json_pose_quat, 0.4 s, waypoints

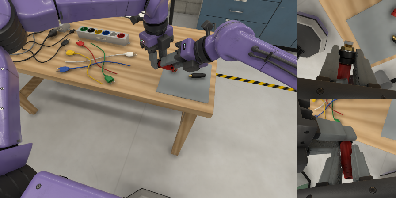R 533 74 204, 19 71 -67, 38 -69 -62, 21. L 552 109 183, 1 -11 -99, 79 -61 7, 27. Camera 120 21 575, 56 16 -81, 28 -96 0
{"right": {"position": [0.533, 0.074, 0.204], "rotation": [0.369, -0.904, -0.142, -0.164], "gripper": 0.021}, "left": {"position": [0.552, 0.109, 0.183], "rotation": [0.051, 0.898, 0.436, -0.022], "gripper": 0.027}}

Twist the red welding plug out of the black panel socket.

{"right": {"position": [0.533, 0.075, 0.204], "rotation": [0.365, -0.903, -0.150, -0.171], "gripper": 0.031}, "left": {"position": [0.552, 0.107, 0.185], "rotation": [0.051, 0.898, 0.436, -0.024], "gripper": 0.000}}
